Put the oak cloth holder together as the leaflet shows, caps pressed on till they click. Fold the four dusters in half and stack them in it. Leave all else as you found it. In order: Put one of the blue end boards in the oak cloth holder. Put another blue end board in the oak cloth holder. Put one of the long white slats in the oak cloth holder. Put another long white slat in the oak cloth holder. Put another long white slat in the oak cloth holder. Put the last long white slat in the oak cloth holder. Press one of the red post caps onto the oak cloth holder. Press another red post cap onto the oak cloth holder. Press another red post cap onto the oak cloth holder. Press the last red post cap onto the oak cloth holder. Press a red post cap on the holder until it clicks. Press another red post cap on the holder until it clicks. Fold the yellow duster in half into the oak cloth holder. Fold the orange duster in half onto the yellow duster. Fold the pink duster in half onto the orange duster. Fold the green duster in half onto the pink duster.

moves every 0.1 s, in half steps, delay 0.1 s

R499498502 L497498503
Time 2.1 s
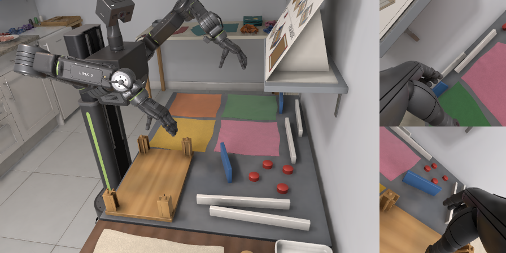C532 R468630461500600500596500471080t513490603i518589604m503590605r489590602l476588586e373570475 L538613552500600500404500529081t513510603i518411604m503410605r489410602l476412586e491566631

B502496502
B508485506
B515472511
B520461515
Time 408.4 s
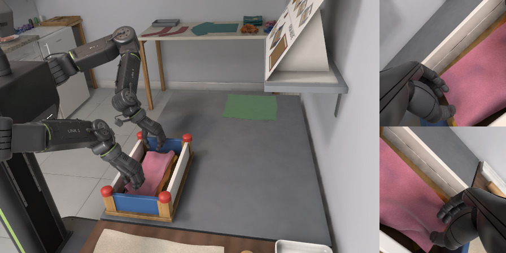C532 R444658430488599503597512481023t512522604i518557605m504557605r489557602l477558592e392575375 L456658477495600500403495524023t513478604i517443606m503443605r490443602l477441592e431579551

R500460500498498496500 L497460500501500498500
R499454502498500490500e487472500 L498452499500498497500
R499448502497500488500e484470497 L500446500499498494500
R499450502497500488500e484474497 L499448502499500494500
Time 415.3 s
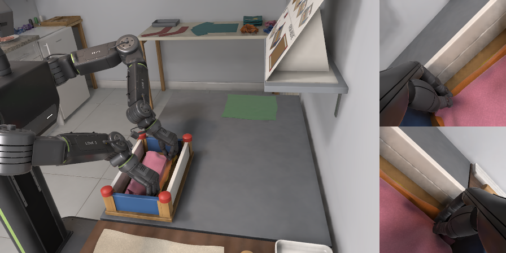C532 R459667427500600499596500473000t513534606i518543606m502544607r489538603l477540591e398586379 L471666471500600500403500524000t513467605i519458605m504459606r490462603l476460591e435586542

R500498500m502488494
hold
R501498498t503531483
hold
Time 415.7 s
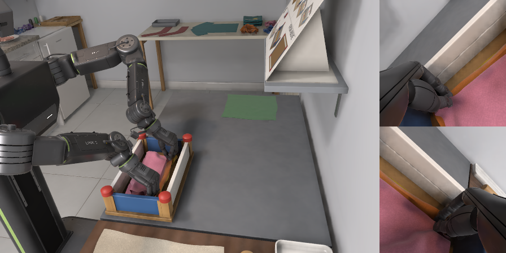C532 R459667427500600499596500473000t514537605i518546606m502540605r489538603l477540591e398586379 L471666470500600500403500523000t512466605i519458606m503459606r490462603l476460591e435586542

hold
Ri497479491
hold
hold
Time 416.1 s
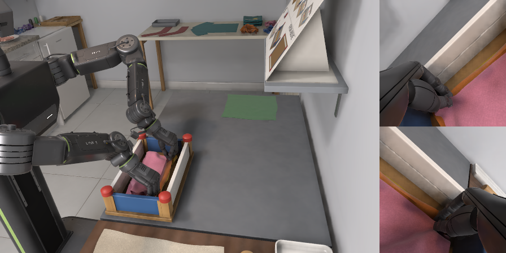C532 R459667427500600499596500473000t514537605i519546607m502540605r489538603l477540591e398586379 L471666470500600500403500524000t513466605i519458606m503459606r490462603l476460591e435586542

R497496500t503531484 L496494502
R497492500 L496492502
R497488500 L494488501500502500500
R494484501i497478490 L494484501
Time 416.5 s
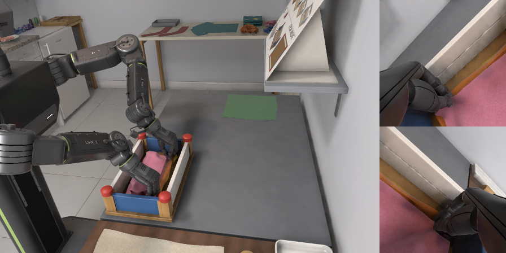C532 R459666427500600499596500473000t514538605i519546607m502539605r489538603l477540591e398586379 L470665471500600500403500524000t513466605i519458606m503459606r490462603l476460591e434585542

R493484502 L493482502
R493482502502500501500 L493482502e497484500
R494484501 L495484503
R496484499 L496486502
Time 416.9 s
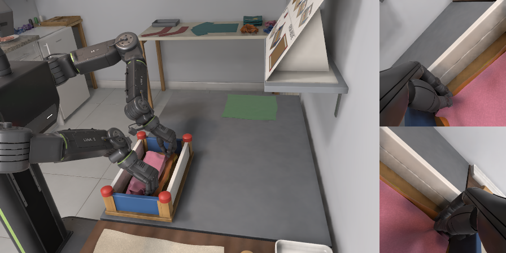C532 R459663427500600500596500473000t513538605i518546607m502539605r489538603l477540591e397585378 L469662471500600500403500524000t513466605i519458606m503459606r490462603l476460591e434583543

R496488499 L496488502
hold
R497496500
L497498500
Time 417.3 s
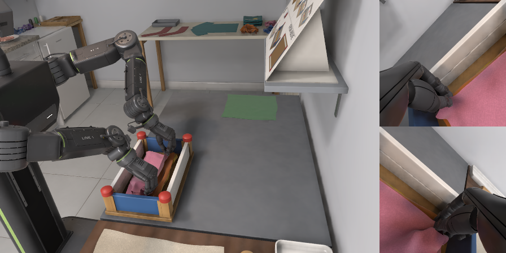C532 R458662427500600500596500473000t513538605i518546607m502540605r489538603l477540591e397583378 L469661471500600500403500524000t513466605i519458606m503459606r490462603l476460591e434582543

R497498500
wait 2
R494494501 L494494501
R492490501 L490490502
R486484502501498498500 L486484504
R482480503 L482480506500498500500
